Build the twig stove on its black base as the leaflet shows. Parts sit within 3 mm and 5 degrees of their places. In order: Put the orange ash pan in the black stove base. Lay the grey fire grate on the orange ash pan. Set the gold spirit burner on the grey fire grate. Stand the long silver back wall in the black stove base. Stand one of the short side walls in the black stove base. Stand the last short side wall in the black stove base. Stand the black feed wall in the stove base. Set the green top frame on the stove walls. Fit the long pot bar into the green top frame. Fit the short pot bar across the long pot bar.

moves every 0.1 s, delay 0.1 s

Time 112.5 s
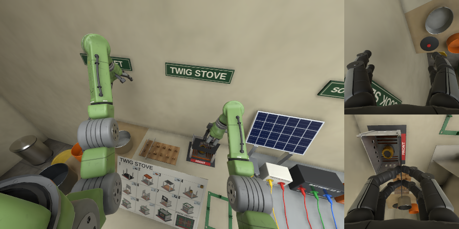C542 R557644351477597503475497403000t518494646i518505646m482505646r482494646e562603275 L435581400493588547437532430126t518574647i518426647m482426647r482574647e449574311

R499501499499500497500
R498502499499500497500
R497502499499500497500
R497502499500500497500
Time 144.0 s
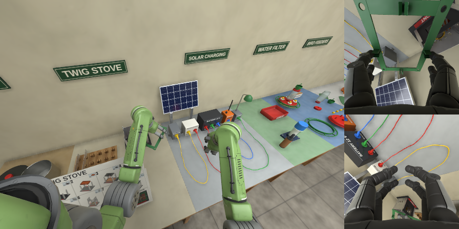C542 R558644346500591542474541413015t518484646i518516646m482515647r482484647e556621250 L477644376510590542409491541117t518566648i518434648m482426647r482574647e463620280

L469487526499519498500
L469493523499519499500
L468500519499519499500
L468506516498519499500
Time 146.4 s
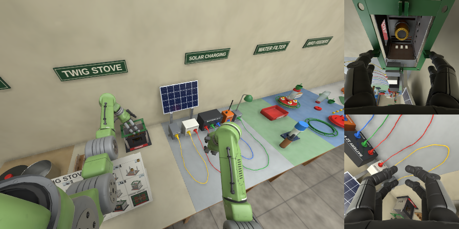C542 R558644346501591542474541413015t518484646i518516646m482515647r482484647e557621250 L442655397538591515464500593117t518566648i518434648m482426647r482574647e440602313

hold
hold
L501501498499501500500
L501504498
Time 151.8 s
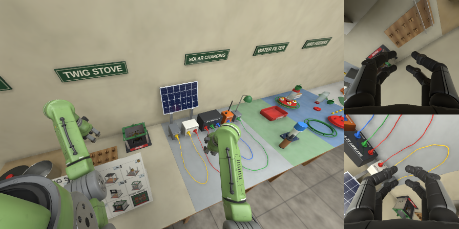C542 R558645346500591542474541413015t518484646i518516646m482515647r482484647e557622251 L395633353493596526404487525028t518527647i518482647m482482647r482518647e438607280

L463537494496483496500t500489496i500519493m500519493r500481493
L465540495495482495500t500496500i500501500m500501500r500499500
L467541496494483495500t500492498i500507497m500507497r500493497
L470541497493483496500t500503502i500491503m500492503r500508503
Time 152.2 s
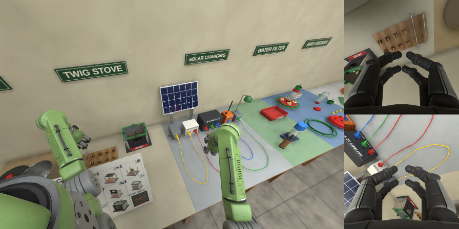C542 R558645346501591542474541413015t518484646i518516646m482515647r482484647e557622250 L379649351494598519400494501005t518515645i518494644m482493644r482507644e430610282

L471543498492483496500t500501501m500494502r500506502
L474544499492485496500
L477545499493486497500
L483541500494489498500
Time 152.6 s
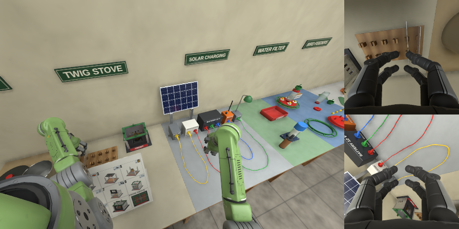C542 R558645346501591542474541413015t518484646i518516646m482515647r482484647e557622250 L366667350498600507402500478014t518516647i518486646m482486646r482514646e420608289

L490532500496493499500
L496519499498496500500
L501508499
L502500499
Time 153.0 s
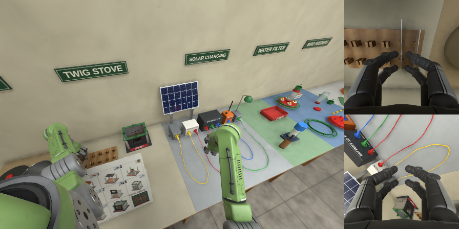C542 R559645346501591542474541413015t518484646i518516646m482515647r482484647e557622250 L361682350501600500406501467014t518516647i518485646m482485647r482515647e414606295

hold
hold
hold
hold
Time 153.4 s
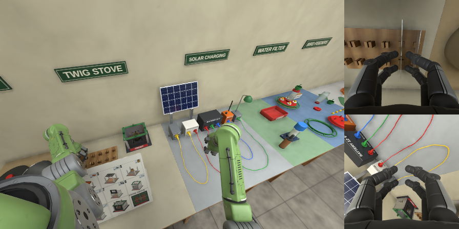C542 R558645346501591542474541413015t518484646i518516646m482515647r482484647e557622250 L361682350500600500406500467014t518516647i518485646m482485647r482515647e414606295

hold
hold
hold
hold
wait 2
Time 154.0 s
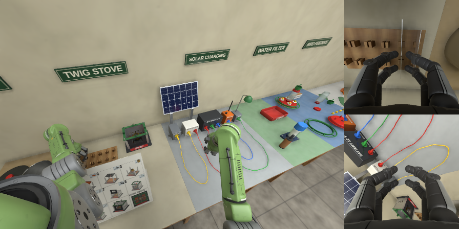C542 R558645346501591542474541413015t518484646i518516646m482515647r482484647e557622250 L361682350500600500406500467014t518516647i518485646m482485647r482515647e414606295

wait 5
L501509500500500501500
L501520502
L501524501
L501520500
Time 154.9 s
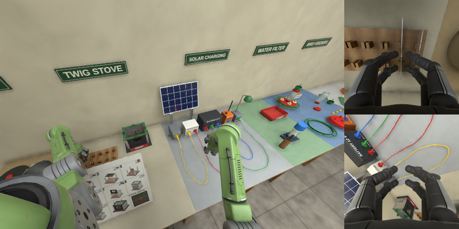C542 R558645346501591542474541413015t518484646i518516646m482515647r482484647e557622250 L361688351500600500406500467014t518516647i518485646m482485647r482515647e413607297

L501512499
L501504499501501501500
hold
hold
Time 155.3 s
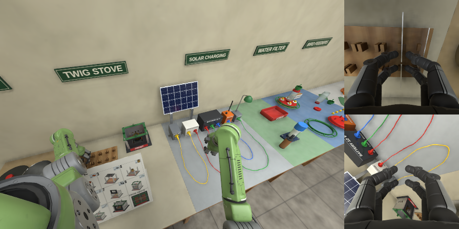C542 R559645346501591542474541413015t518484646i518516646m482515647r482484647e557622250 L361692351499600500406499467014t518516647i518485646m482485647r482515647e413608297

Lt500497500i500503500m500503500r500497500
Lt500495500i500505500m500505500r500495500
Lt500495500r500495500
Lt500495500i500505500m500505500r500495500
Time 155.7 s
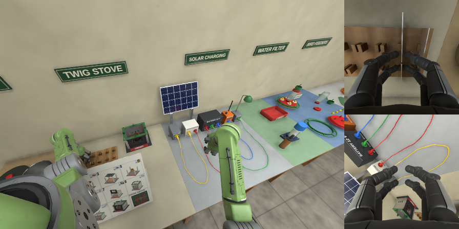C542 R558645346501591542474541413015t518484646i518516646m482515647r482484647e557622250 L361692351499600500405499467010t518513647i518487647m482487647r482513647e413608297

Lt500495500i500505500m500505500r500495500
Lt500495500i500505500m500505500r500495500
Lt500497500i500503500m500503500r500497500
Lt500491495i500514493m500514493r500486493
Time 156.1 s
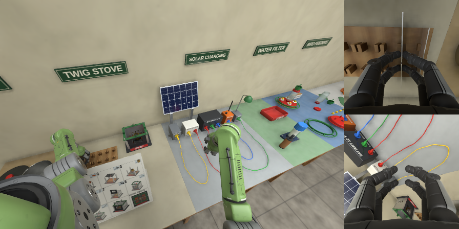C542 R558645346501591542474541413015t518484646i518516646m482515647r482484647e557622250 L361692351499600500405499467000t518507647i518492647m482492647r482508647e413608297

Lt500481488i500528482m500528482r500472482
Lt500474483i500537473m500536473r500464473
Lt500475484i500535475m500535475r500465475
L501496498t500476485m500534476r500466476
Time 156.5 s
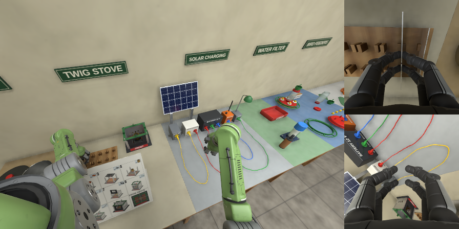C542 R558645346501591542474541413015t518484646i518516646m482515647r482484647e557622250 L361693351499600500405499467000t518505645i518494646m482494645r482506645e413608297

L501488498
L502478499
L506467503502504501500
L511459506503509503500
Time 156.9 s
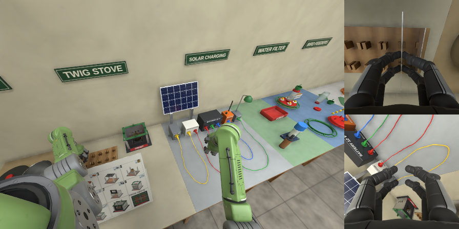C542 R559645346501591542474541413015t518484646i518516646m482515647r482484647e557622250 L361687351499600500405499468000t518505645i518494646m482494645r482506645e414608296

L516456510505513505500
L520457513506516507500
L524461515506517507500
L525464516505518507500
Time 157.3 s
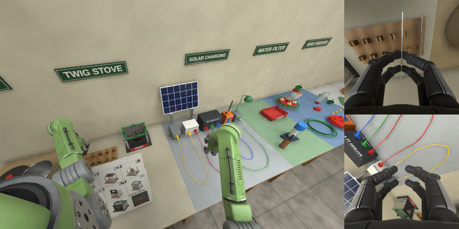C542 R559645346501591542474541413015t518484646i518516646m482515647r482484647e557622250 L368669356491599509401493487000t518505645i518494646m482494645r482506645e422610291

L527466517505518507500
L529468517505518507500
L532469518504518506500
L535469518504518506500
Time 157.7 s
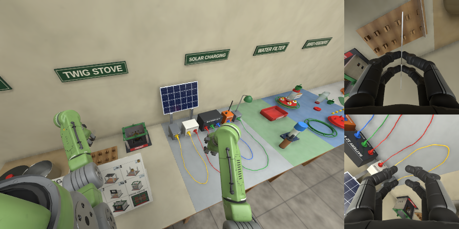C542 R558645346501591542474541413015t518484646i518516646m482515647r482484647e557622250 L381654365485597521403481515000t518505645i518494646m482494645r482506645e432611289

L538470519503519506500
L541472520503519505500
L543474521502519504500
L545477521500519504500
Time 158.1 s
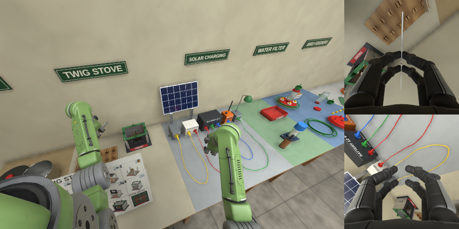C542 R558645346501591542474541413015t518484646i518516646m482515647r482484647e557622250 L395644373484594528411474536000t518505645i518494646m482494645r482506645e437611289

L545482522499519504500
L545486522497520503500
L543494521495519502500
L540499520493518501500
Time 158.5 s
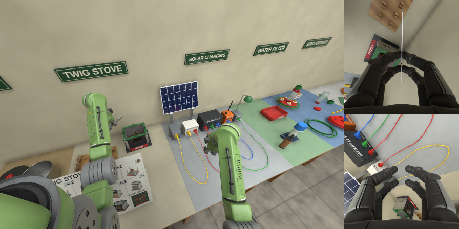C542 R558645346501591542474541413015t518484646i518516646m482515647r482484647e557622250 L414637382487595530426471560000t518505645i518494646m482494645r482506645e443608294

L536507518491518500500
L532512517490517499500
L528517516489516498500
L526520515489515498500
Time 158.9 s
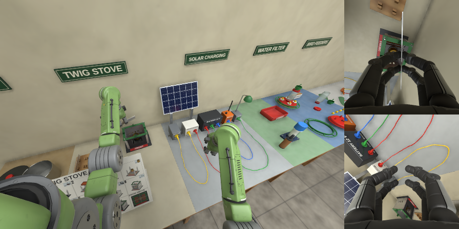C542 R558645346501591542474541413015t518484646i518516646m482515647r482484647e556622250 L430643390494598517446482582000t518505645i518494646m482494645r482506645e448601306

L524525514488515497500
L521528512488514496500
Re500499502 L515527509491510497500e502491525
L509524505495506498500e501496516
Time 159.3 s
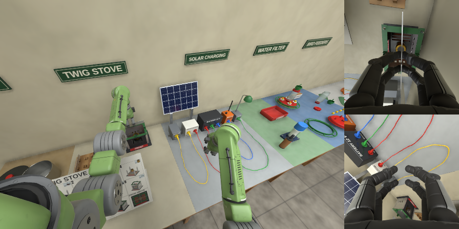C542 R558645346501591542474541413015t518484646i518516646m482515647r482484647e556622250 L438653395499600502461498592000t518505645i518494646m482494645r482506645e449595316

L504514501498503499500e500499507
hold
hold
hold
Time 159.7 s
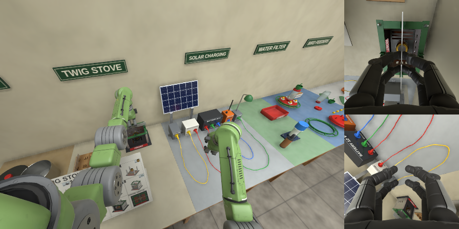C542 R558643346501591542474541413015t518484646i518516646m482515647r482484647e557621249 L439657396500600498465502594000t518505645i518494646m482494645r482506645e449593320

L501499498
hold
hold
hold
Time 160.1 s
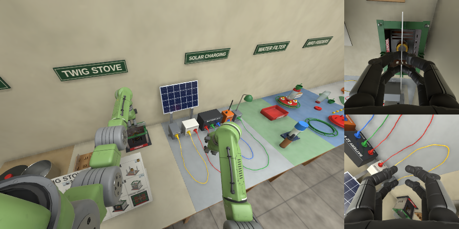C542 R558644346501591542474541413015t518484646i518516646m482515647r482484647e557621250 L440657396500600499465502594000t518505645i518494646m482494645r482506645e449593320

hold
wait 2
L500501499
L500504499501500501500
L500505499
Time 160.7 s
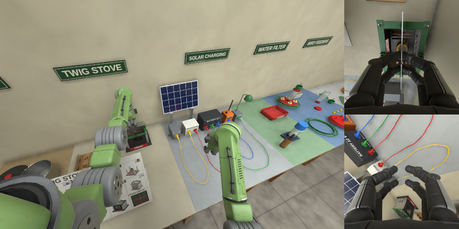C542 R558644346501591542474541413015t518484646i518516646m482515647r482484647e557621250 L439657396500600499465501594000t518505645i518494646m482494645r482506645e449594320

L501506498
L501506498
L501507498
L501506498
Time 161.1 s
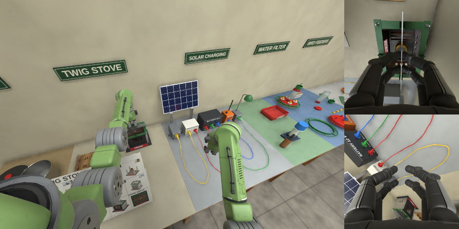C542 R558644346501591542474541413015t518484646i518516646m482515647r482484647e557621250 L439660396500600499465501594000t518505645i518494646m482494645r482506645e450595319

L501505499501500500500
L501504498
hold
hold
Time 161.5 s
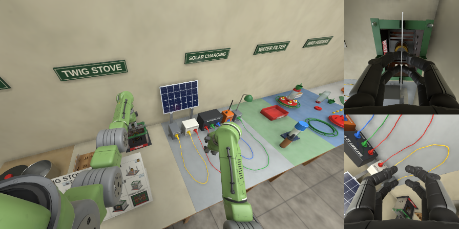C542 R558644346501591542474541413015t518484646i518516646m482515647r482484647e557621250 L439663396500600500465500594000t518505645i518494646m482494645r482506645e450596319

Lt500482489i500528482m500527483r500474484
Lt500494497i500510495m500510496r500490496
Lt500501500i500499500m500499500r500501500
Lt500501500m500499500
Lt500501500i500499500m500499500r500501500
Lt500502500i500498500m500498500r500502500
